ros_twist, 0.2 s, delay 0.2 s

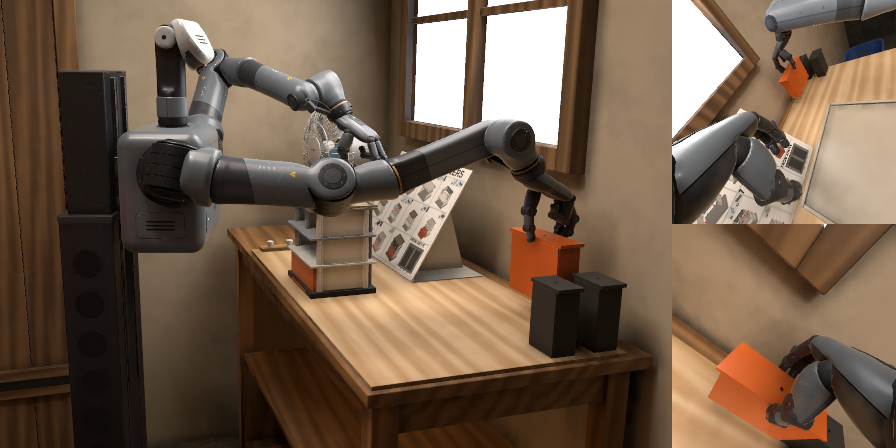R 814 -156 939, 0 -1 -100, 96 28 0, 48, tips 17 13 124, 26 78 125, 6 78 125, -13 41 57. L 461 170 1018, 0 0 -100, -91 42 0, 50, tips 17 -13 123, 27 -80 124, 6 -80 124, -13 -40 67. Base. Camera 341 -1563 1262, 4 98 -21, 100 -3 1

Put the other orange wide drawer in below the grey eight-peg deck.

right_twist: {linear: {x: -0.004, y: 0.004, z: 0.001}, angular: {x: 0.00, y: 0.00, z: 0.00}}
right_gripper: {position: 0.033}
right_thumb: {thumb_x: 0.000, thumb_y: 0.000, thumb_z: 0.000}
right_index: {index_x: 0.000, index_y: 0.000, index_z: 0.000}
right_middle: {middle_x: 0.000, middle_y: 0.000, middle_z: 0.000}
right_ring: {ring_x: 0.000, ring_y: 0.000, ring_z: 0.000}
left_twist: {linear: {x: 0.000, y: 0.000, z: 0.000}, angular: {x: 0.00, y: 0.00, z: 0.00}}
left_gripper: {position: 0.051}
left_thumb: {thumb_x: 0.000, thumb_y: 0.000, thumb_z: 0.000}
left_index: {index_x: 0.000, index_y: 0.000, index_z: 0.000}
left_middle: {middle_x: 0.000, middle_y: 0.000, middle_z: 0.000}
left_ring: {ring_x: 0.000, ring_y: 0.000, ring_z: 0.000}
cmd_vel: {linear: {x: 0.000, y: 0.000}, angular: {z: 0.00}}
